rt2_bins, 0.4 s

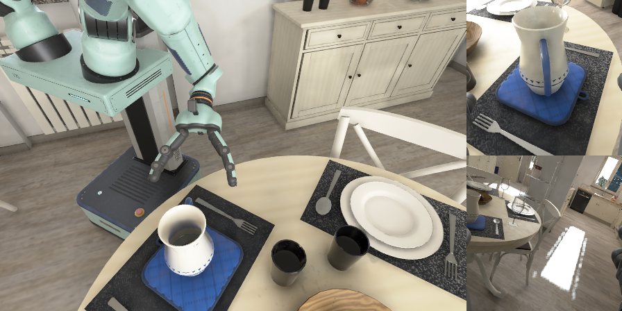R 469 -20 359, 42 90 -7, 87 -39 29, 152, tips 0 -92 177, 15 90 178, -15 90 178. L 284 614 158, 83 36 -42, 40 -92 0, 152, tips 0 92 176, 15 -90 178, -15 -91 178. Camera 592 874 620, -63 -32 -71, -45 89 0

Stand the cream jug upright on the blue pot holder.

1 128 128 128 128 128 128 0 128 128 128 128 128 128 128 128 128 128 128 128 128 128 128 0 128 128 128 128 128 128 128 128 128
